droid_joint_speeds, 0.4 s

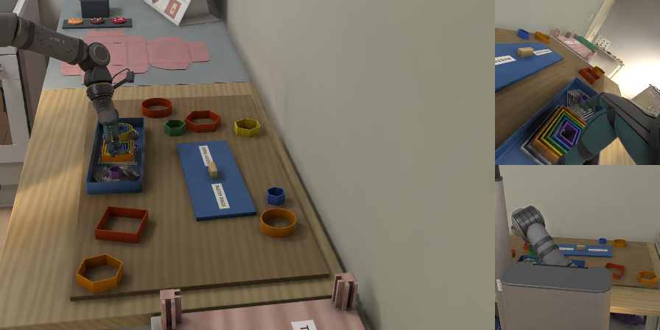R joints -63 41 -33 85 -16 75 137, 466 186 916, 21 -2 -98, -5 -100 1, 81, tips 13 -16 100, 17 92 103, 4 95 102. Torso joints 516. Base. Camera 523 -1226 1661, 16 85 -50, 98 -17 3

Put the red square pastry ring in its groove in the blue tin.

[0.09, -0.39, -0.20, 0.40, -0.16, -0.11, -0.14, 0.00, 0.000, 0.000, 0.000, 0.000, 0.000, 0.000, 0.000, 0.000, 0.000, 0.000, 0.000, 0.000, 0.000]
